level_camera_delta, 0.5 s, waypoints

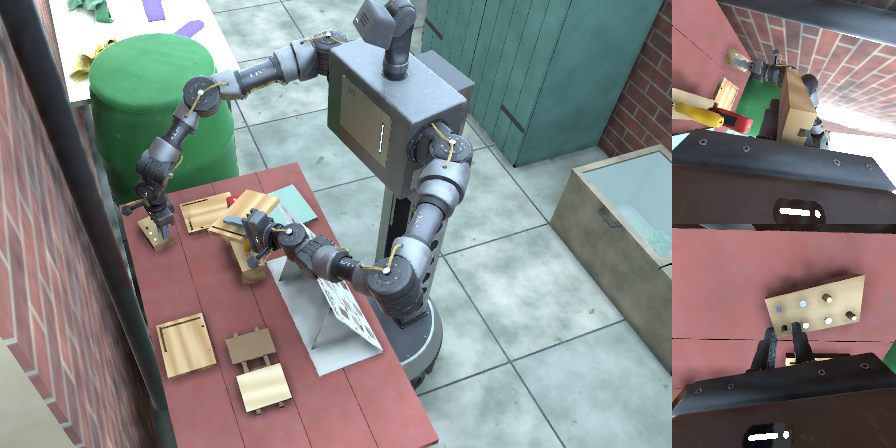R -472 1521 1277, 0 100 0, -59 0 81, 22. L -224 1252 1084, -83 26 50, -22 -96 14, 15. Base. Camera 1576, 3 75 66, 100 -4 0

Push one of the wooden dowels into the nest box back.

R501509500500500500499 L501500500501500500485 B500500500
